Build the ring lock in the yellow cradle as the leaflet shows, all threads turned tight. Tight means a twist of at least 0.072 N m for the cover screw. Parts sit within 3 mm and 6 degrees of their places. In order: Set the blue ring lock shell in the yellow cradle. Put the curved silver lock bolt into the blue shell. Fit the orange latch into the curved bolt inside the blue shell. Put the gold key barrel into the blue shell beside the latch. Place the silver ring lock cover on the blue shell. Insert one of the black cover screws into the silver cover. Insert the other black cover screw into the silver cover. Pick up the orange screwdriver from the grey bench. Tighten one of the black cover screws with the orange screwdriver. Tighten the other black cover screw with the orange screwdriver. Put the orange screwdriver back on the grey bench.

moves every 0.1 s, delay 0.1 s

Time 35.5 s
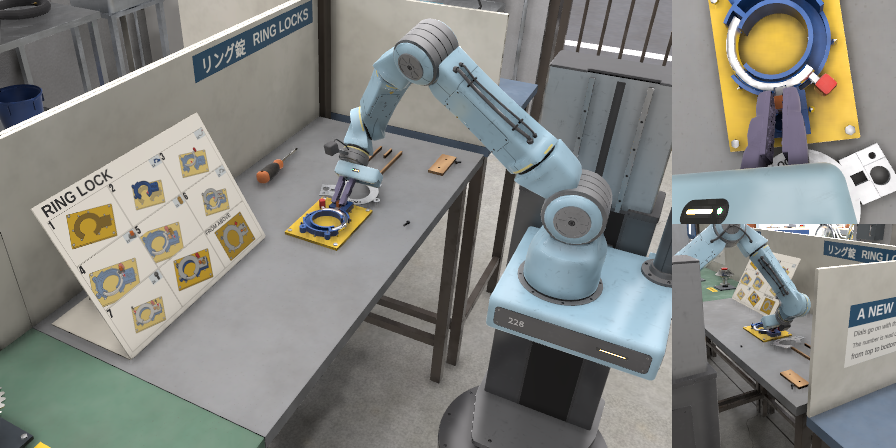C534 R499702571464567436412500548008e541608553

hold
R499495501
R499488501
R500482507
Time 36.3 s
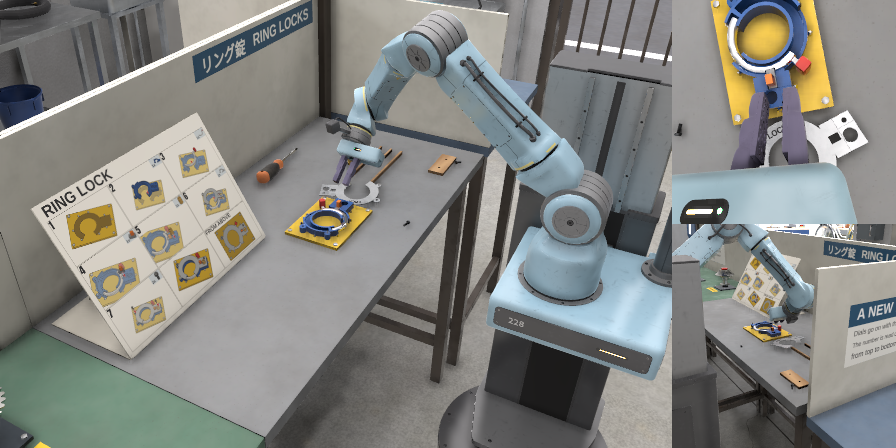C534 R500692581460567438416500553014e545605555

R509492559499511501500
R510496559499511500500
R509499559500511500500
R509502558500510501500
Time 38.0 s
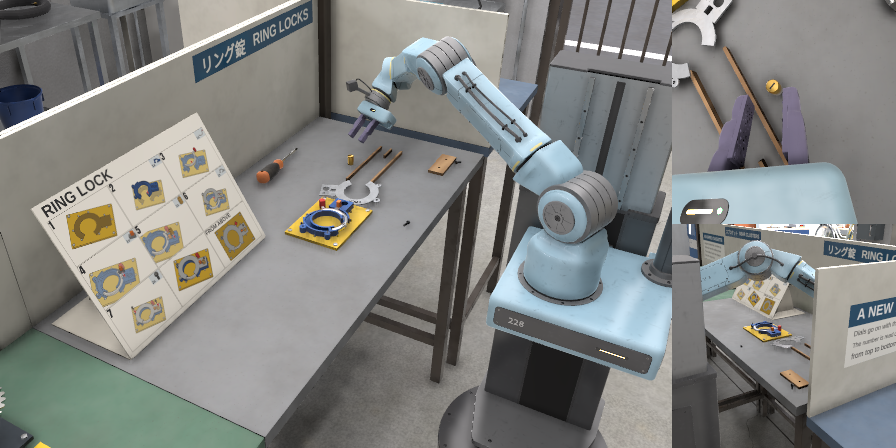C534 R509694638442566452436500577028e556628589

R500494496500518500500
R500495496499523500500
R502497497499527500500
R502498497500529500500e484480468
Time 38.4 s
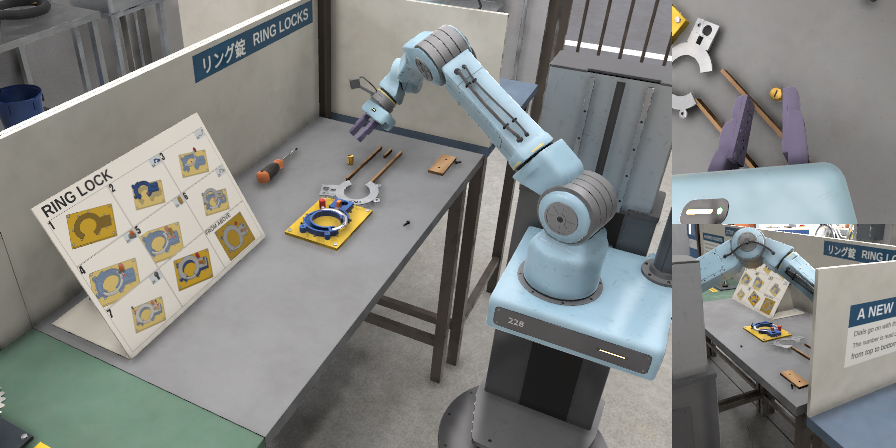C534 R509691636432565467457500590028e554619582

R502500496500530499500
R502500496499529499500
R504501497499529500500
R504502497500529500500
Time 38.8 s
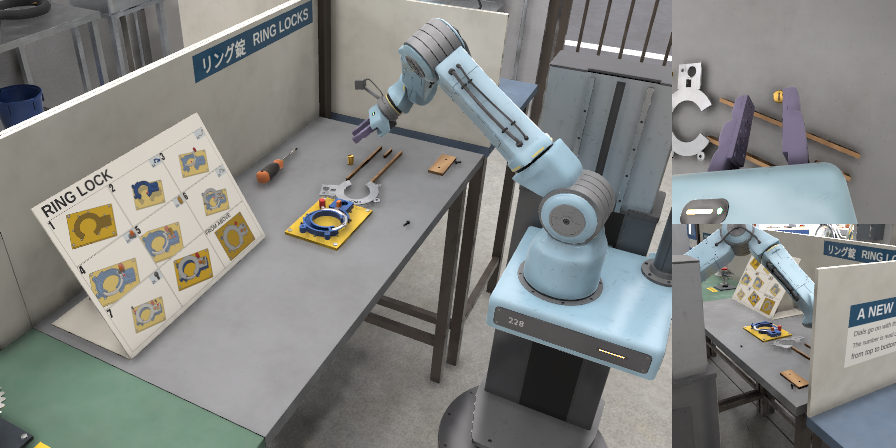C534 R511691635425566499499501600028e547612568

R503504496500528499500
R504504496500527499500
R504504496500523500500
R504505496500518500500
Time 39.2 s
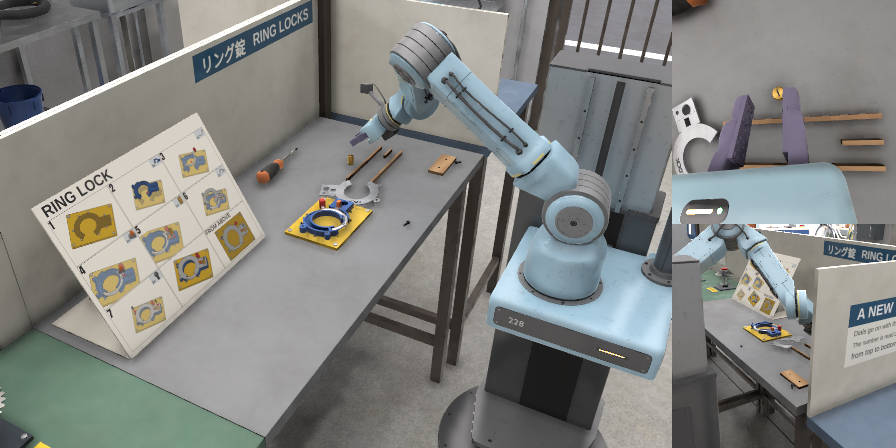C534 R513692633433566533545501589028e539609553

R503505496500513500500
R502505496500508500500
R501504498500504500500
R501503499
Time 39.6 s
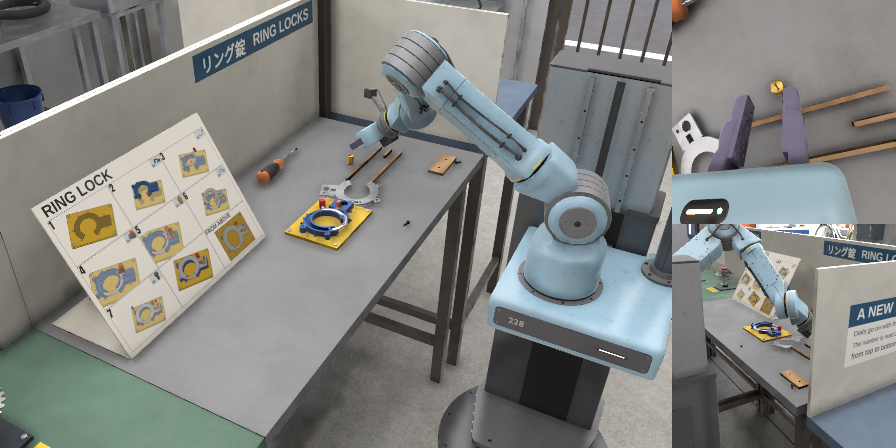C534 R514694632439566544559501581028e535611545

hold
hold
hold
R495506504501502500500
R490513507501504499500
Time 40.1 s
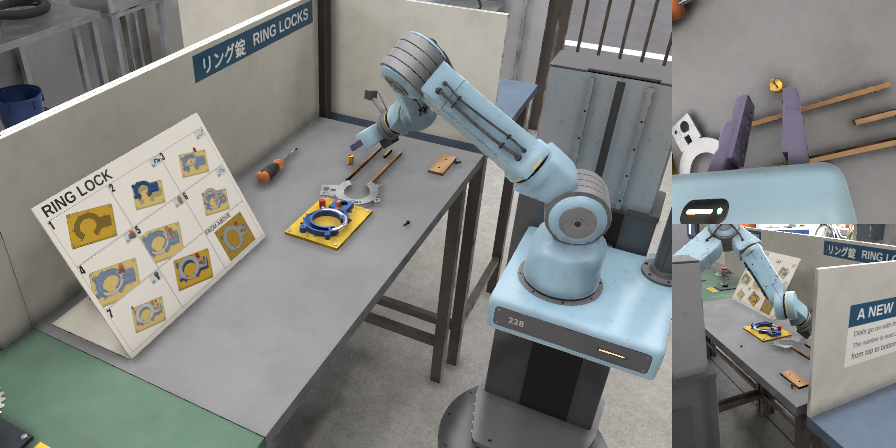C534 R514694631439566545560501580028e534611545

R487517507500504499500
R490517505500503500500
R494515502
R497512499
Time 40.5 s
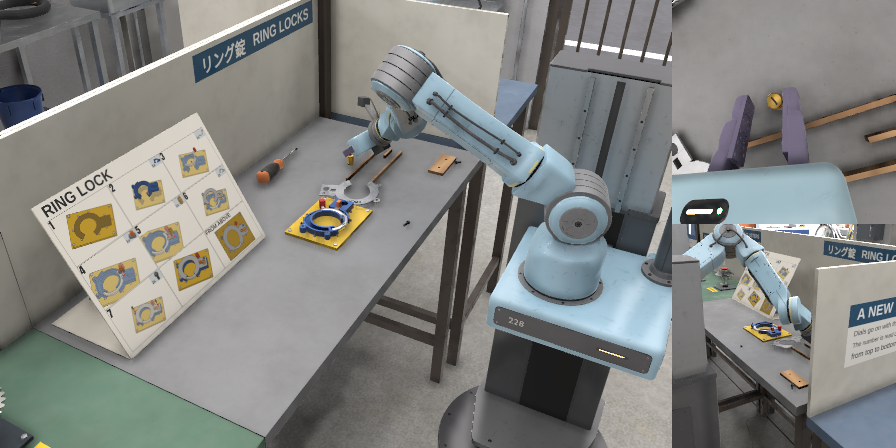C534 R510701634442566548564500577028e529618545

R499506499
hold
hold
R501500500500500500472
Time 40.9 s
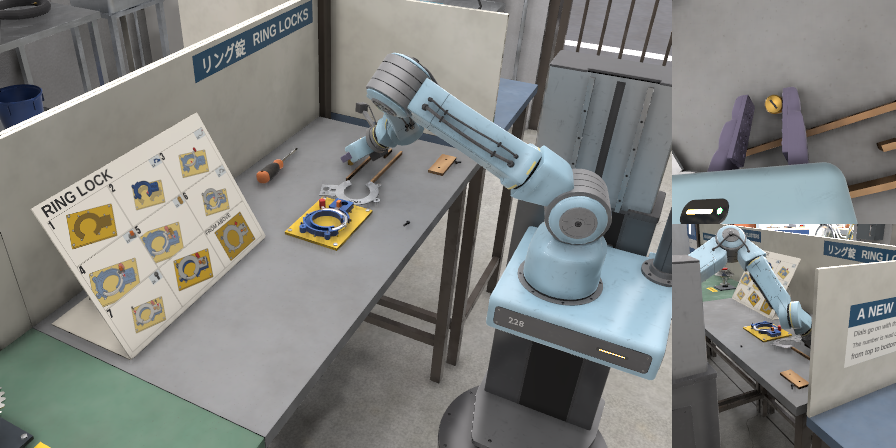C534 R509704634442566548564500577028e528621545

hold
hold
hold
hold
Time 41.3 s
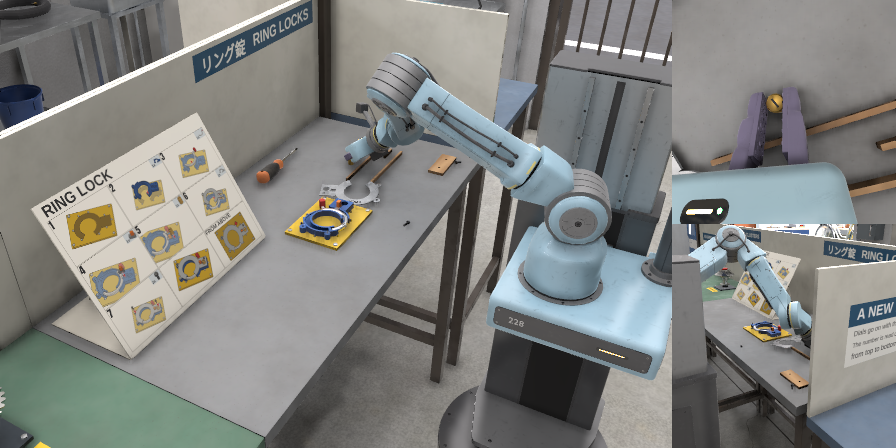C534 R509704634442566549564500577015e528621545

hold
R500492499
R499483497500499500500
R497477487500492500500
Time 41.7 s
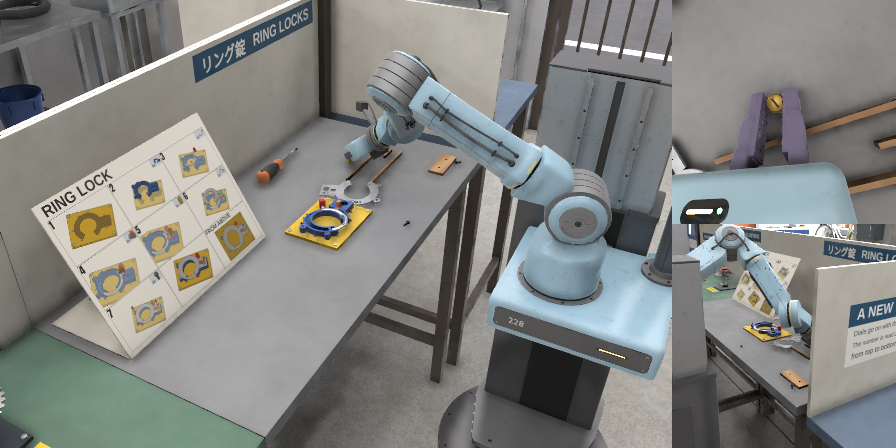C534 R509702634442566548564500577014e528620545

R495476475500484500500
R494480465500477500500
R493485459500471500500
R493490457500468500500
